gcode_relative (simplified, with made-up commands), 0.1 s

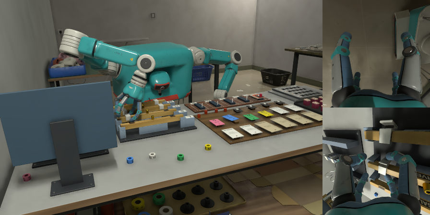R 440 -345 885, -7 -48 -88, 82 47 -33, 60, tips 0 -37 123, 37 0 123, 0 37 123, -37 0 123. L 147 398 545, 0 0 -100, 55 -83 0, 126, tips 0 73 123, 73 0 123, 0 -73 123, -73 0 123. Base. Camera 1358 -677 1241, -83 45 -33, 49 87 -4

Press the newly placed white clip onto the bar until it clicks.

T1 G91 G1 X1.1 Y-0.7 Z6.9 A0.2 B0.0 C0.0 S60.2
